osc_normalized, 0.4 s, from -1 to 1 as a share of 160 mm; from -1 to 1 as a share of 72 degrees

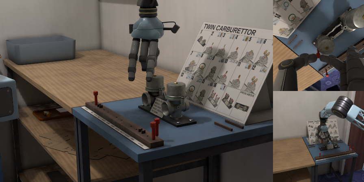R 776 203 934, 0 1 -100, -83 -55 -1, 6, tips 0 -16 159, 30 102 174, 0 13 161, -30 94 177. Base. Camera -172 -953 1232, 59 77 -24, 79 -62 -3

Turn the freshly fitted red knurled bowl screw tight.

[-0.012, -0.012, 0.063, 0.000, 0.000, 0.000, 0.89, 0.000, -0.102, 0.064, 0.000, -0.023, 0.020, 0.000, 0.155, 0.106, 0.000, 0.000, 0.000, 0.000, 0.000, 0.000]
